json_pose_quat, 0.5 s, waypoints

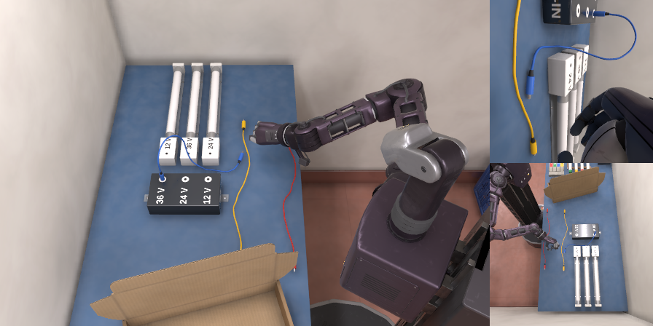R 500 -313 97, 45 -62 -64, 80 61 -2, 10, tips 14 23 91, 15 55 91, 5 36 63, -8 34 56, -18 33 50. Base. Camera 74 487 1211, 31 -50 -81, -86 -51 -1
{"arm": {"position": [0.500, -0.313, 0.097], "rotation": [0.373, 0.398, 0.815, -0.196], "gripper": 0.010, "thumb": [0.014, 0.023, 0.091], "index": [0.015, 0.055, 0.091], "middle": [0.005, 0.036, 0.063], "ring": [-0.008, 0.034, 0.056], "little": [-0.018, 0.033, 0.050]}, "base": [0.000, 0.000, 0.000]}

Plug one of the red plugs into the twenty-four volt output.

{"arm": {"position": [0.482, -0.435, 0.036], "rotation": [0.292, 0.568, 0.736, -0.225], "gripper": 0.011, "index": [0.015, 0.056, 0.091], "middle": [0.005, 0.037, 0.063], "little": [-0.018, 0.033, 0.051]}}
